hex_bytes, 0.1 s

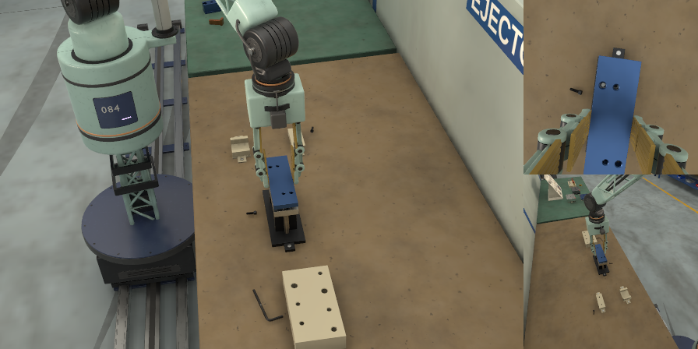R -26 947 1183, 0 100 0, 99 0 11, 55. Base. Camera 1944, -5 62 78, 100 7 0

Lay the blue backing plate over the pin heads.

7FC800819800800800BFA800800800
